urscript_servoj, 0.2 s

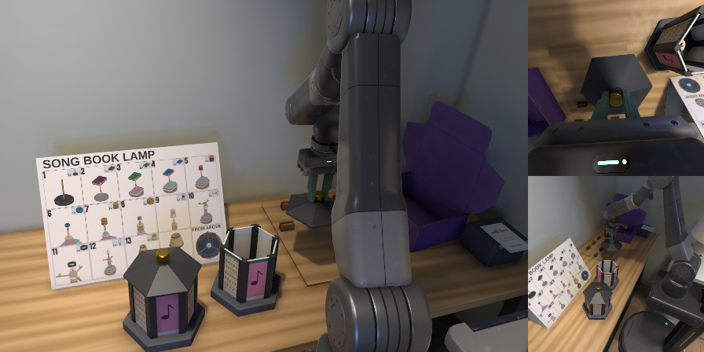R joints 10 40 88 -1 52 -8, 533 -150 1000, 0 -1 -100, 2 100 -1, 24. Torso joints 540. Base. Camera -328 352 1633, 79 -33 -52, -34 -94 8
servoj([0.1721, 0.6925, 1.5347, -0.0092, 0.9161, -0.1459])
rq_move(199)
set_torso([0.540])
set_base([0.000, 0.000, 0.0000])

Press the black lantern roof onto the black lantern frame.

servoj([0.0744, 0.6251, 1.5969, -0.0012, 0.9230, -0.0582])
rq_move(255)
set_base([0.000, 0.000, -0.0001])
